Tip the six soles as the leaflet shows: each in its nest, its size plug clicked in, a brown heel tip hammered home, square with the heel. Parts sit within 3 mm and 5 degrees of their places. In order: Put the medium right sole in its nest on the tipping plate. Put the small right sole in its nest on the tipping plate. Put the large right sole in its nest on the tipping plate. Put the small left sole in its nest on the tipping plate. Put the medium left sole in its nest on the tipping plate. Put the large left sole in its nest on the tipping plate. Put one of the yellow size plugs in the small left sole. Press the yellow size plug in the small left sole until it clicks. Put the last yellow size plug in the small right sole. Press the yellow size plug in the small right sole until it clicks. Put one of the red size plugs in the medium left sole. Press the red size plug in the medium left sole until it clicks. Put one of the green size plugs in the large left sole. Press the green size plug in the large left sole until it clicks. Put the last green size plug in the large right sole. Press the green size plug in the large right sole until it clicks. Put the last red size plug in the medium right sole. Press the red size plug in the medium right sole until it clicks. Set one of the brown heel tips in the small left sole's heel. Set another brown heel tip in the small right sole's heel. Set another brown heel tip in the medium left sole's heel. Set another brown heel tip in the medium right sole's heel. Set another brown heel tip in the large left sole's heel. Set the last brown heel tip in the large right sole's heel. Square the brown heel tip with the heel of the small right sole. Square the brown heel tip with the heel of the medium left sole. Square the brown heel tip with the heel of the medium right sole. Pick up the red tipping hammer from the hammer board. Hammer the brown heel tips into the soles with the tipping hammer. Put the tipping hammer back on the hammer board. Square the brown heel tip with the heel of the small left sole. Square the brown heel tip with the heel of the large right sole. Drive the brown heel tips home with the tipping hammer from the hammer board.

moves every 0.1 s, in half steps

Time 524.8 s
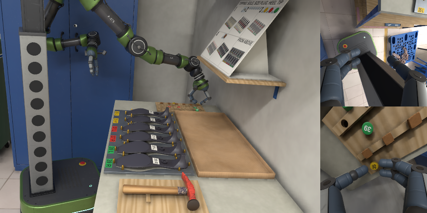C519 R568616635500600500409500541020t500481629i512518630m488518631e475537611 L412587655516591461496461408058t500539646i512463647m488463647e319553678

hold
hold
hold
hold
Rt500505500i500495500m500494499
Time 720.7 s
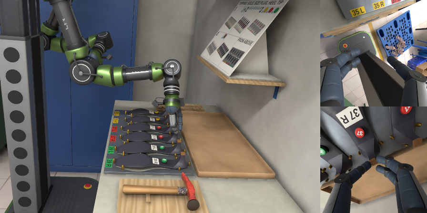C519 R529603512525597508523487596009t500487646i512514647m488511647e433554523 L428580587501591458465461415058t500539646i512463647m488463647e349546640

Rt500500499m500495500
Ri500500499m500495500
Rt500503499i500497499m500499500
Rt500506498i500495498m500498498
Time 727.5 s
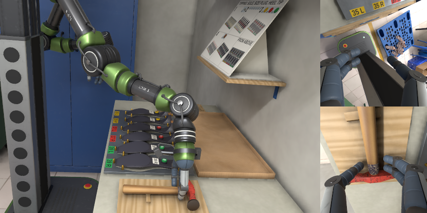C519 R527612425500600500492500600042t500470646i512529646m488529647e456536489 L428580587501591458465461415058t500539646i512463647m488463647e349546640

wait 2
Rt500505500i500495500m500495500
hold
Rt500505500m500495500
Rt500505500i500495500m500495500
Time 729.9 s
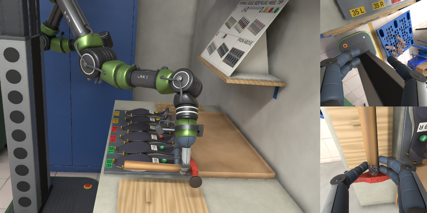C519 R527593428503600507494493600018t500482645i512517646m488517647e453538490 L428580587501591458465461415058t500539646i512463647m488463647e349546640

R495424552554520481500
R495440558560522481500
R495452558563524479500
R495456560563524479500
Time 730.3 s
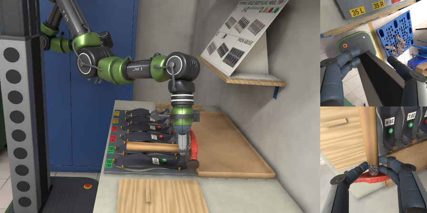C519 R527583437515592535504464593018t500482645i512517646m488517647e451537486 L428580586501591458465461415058t500539646i512463647m488463647e349546640

R495460560563524479500
R493460560563524479500
R493462560563524479500
R493464560563524479500
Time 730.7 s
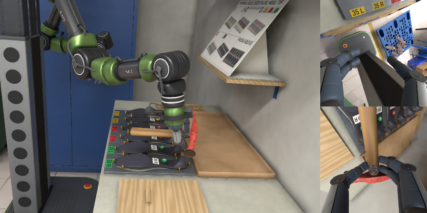C519 R527576447531573561509434575018t500482645i512517646m488517647e448538483 L428580586501591458465461415058t500539646i512463647m488463647e349546640

R493464562561524479500
R493464562561524479500
R492466564563524479500
R494466564563522479500
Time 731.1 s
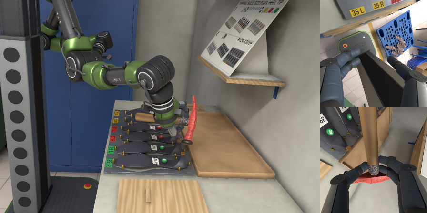C519 R526571457547546575509413548018t500482645i512517646m488517647e442542484 L428580586501591458465461415058t500539646i512463647m488463647e349546640

R494466564563522479500
R495466562561524479500
R493470558556522481500
R493474550546518483500
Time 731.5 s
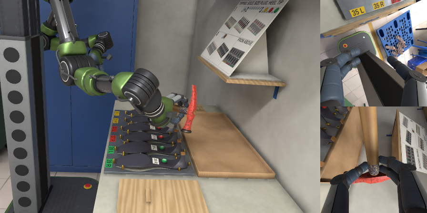C519 R526565467560514579503401516018t500482644i512517646m488517647e435547489 L428580586501591458465461415058t500539646i512463647m488463647e349546640

R495480536534512487500
hold
R498492510t500525489i500479491m500478490
hold
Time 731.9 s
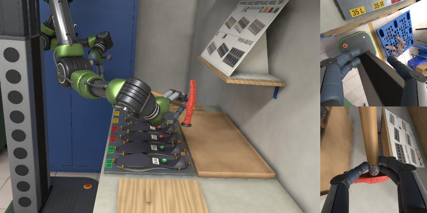C519 R526563471564499576498400501018t500482645i512517646m488517647e432549492 L428580587501591458465461415058t500539646i512463647m488463647e349546640

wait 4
R496496504
hold
hold
hold
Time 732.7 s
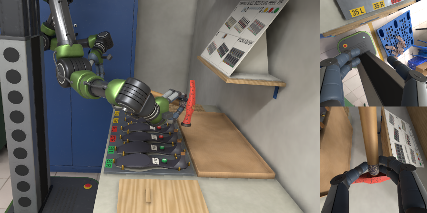C519 R526563471564499576498400501018t500482645i512517646m488517647e431549493 L428580586501591458465461415058t500539646i512463647m488463647e349546640

R498564502500500498500
R498634502500500496500
R496688502502500494500
R496658502
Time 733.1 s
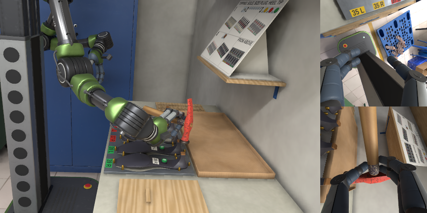C519 R526583471564496577495400499018t500482645i512517646m488517647e432548491 L428580587501591458465461415058t500539646i512463647m488463647e349546640

R494592504
R496480502
R496384504t500523490i500478490m500475489
R496322502
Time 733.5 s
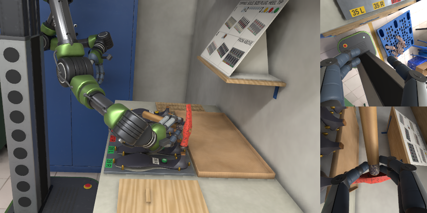C519 R526580471565496576495400499018t500483645i512518646m488517647e433548491 L428580586501591458465461415058t500539646i512463647m488463647e349546640

R496392502
R496522504
R496640504
R498644502500498498500
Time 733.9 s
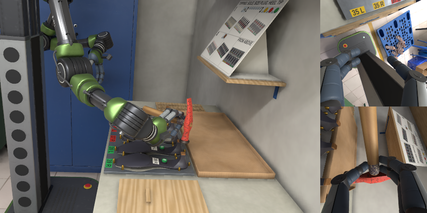C519 R526582471564496576495400499018t500482645i512517646m488517647e432549492 L428580587501591458465461415058t500539646i512463647m488463647e349546640

hold
R498480502
R496386502
R496322502
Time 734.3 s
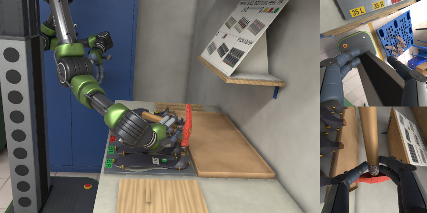C519 R526580471564496577495400500018t500482645i512517646m488517647e433548491 L428580586501591458465461415058t500539646i512463647m488463647e349546640

R496392504
R496524504
R496640504
R498646502
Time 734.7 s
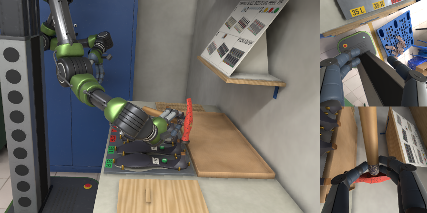C519 R526582471564496577495400500018t500482645i512517646m488517647e432548491 L428580587501591458465461415058t500539646i512463647m488463647e349546640

hold
R498480502
R496384502
R496316508
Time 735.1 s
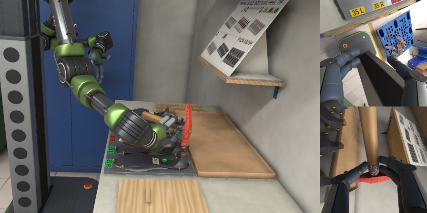C519 R526580471564496577495400500018t500482645i512517646m488517646e433548491 L428580586501591458465461415058t500539646i512463647m488463647e349546640

R490334576
R482394660500500500500
R480454672
R483486620
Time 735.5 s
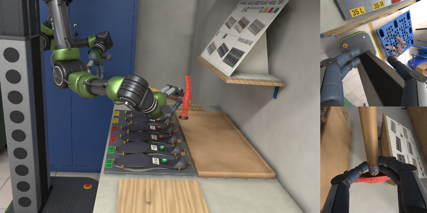C519 R524563491564498576496400501018t500482645i512517646m488517646e424554504 L428580587501591458465461415058t500539646i512463647m488463647e349546640

R491564552
R498660512
R498698500
R496650500
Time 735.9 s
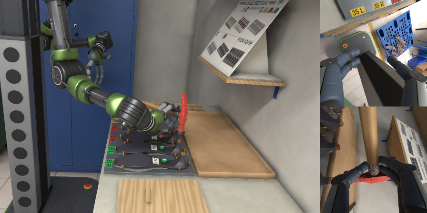C519 R524585494564496577495400499018t500482645i512517646m488516646e422555507 L428580586501591458465461415058t500539646i512463647m488463647e349546640

R496536502
R496398502
R494328504
R498412502
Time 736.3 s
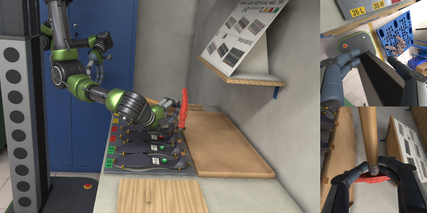C519 R524577494564497576495400500018t500482645i512517646m488516646e422555508 L428580587501591458465461415058t500539646i512463647m488463647e349546640

R498566502
R496648502
R498620500
R498502500
